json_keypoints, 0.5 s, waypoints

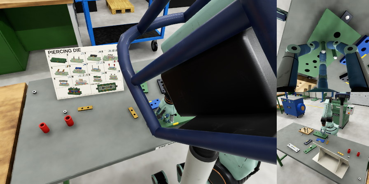R 298 59 58, 1 0 -100, 100 5 1, 21, tips 0 -19 146, 16 9 146, -16 9 146. Base. Camera -94 377 759, 64 -25 -73, -33 -94 3
{"arm": {"points": [296.6, 59.4, 177.9, 277.3, 58.2, 57.8, 318.3, 60.3, 58.2], "thumb": [0.0, -18.6, 146.1], "index": [15.7, 9.5, 146.0], "middle": [-16.2, 9.3, 146.3]}, "base": [0.0, 0.0, 0.000]}

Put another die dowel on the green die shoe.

{"arm": {"points": [297.8, 45.2, 227.6, 278.3, 44.0, 107.4, 319.8, 46.1, 107.8], "thumb": [0.0, -18.7, 146.1], "index": [16.6, 9.5, 146.0], "middle": [-16.4, 9.3, 146.3]}}
